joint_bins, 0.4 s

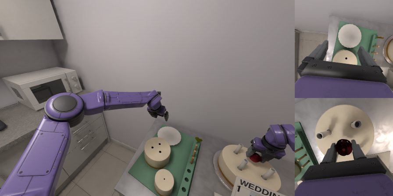R joints 111 52 54 72 81 80 6, 620 -414 174, 16 -4 -99, -23 -97 0, 47. L joints 121 25 55 81 86 60 24, 669 118 274, 49 -10 -87, -20 -98 0, 94. Torso joints 759. Base. Camera 136 28 720, 82 27 -50, 31 -95 0

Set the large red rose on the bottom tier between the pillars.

116 126 129 125 130 116 133 122 128 128 128 128 128 128 128 255 128 128 128 128
